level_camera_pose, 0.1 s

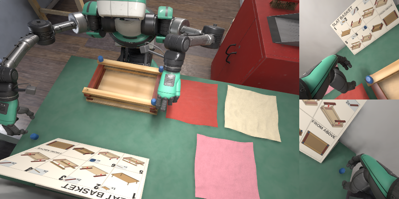R -498 617 220, -1 100 2, -25 2 -97, 45, tips 15 17 124, 24 77 126, 6 77 125, -10 40 66, -21 39 59. L 54 540 291, 0 100 -1, 19 1 98, 44, tips 15 -18 124, 24 -76 125, 6 -76 125, -10 -41 66, -22 -39 60. Base. Camera 1511, 1 88 48, 100 -1 0
R376654305499600502475502403045t500500500i500500500m500500500r500500500l500500500 L514635323500600499519501598044t500500500i500500500m500500500r500500500l500500500 B500500500

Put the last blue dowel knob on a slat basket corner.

R375657303499600502475502403045t500501500r500500499l500501500 Lr500500499
